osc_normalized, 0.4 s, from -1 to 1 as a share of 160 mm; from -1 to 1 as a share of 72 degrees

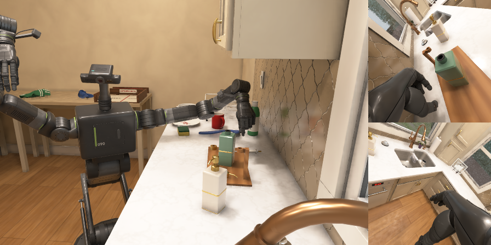R 373 -338 399, 0 0 -100, 100 0 0, 96, tips 15 -12 123, 21 106 124, 4 106 125, -13 107 122, -28 104 102. L 487 546 141, 5 2 -100, -92 38 -4, 16, tips 15 -25 125, 15 -68 126, 6 -44 75, -10 -40 66, -21 -39 59. Base. Camera 1460 -192 546, -87 40 -29, 41 91 0

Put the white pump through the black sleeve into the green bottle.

[-0.002, 0.002, 0.001, 0.000, 0.000, 0.000, -1.00, 0.000, 0.000, 0.000, 0.000, 0.000, 0.000, 0.000, 0.000, 0.000, 0.000, 0.000, 0.000, 0.000, 0.000, 0.000, -0.056, 0.257, -0.178, -0.008, 0.011, -0.011, 0.73, 0.001, 0.000, 0.000, 0.001, 0.009, 0.000, 0.000, 0.002, -0.002, 0.000, 0.000, 0.005, 0.000, 0.000, 0.000, 0.000, 0.000, 0.000]
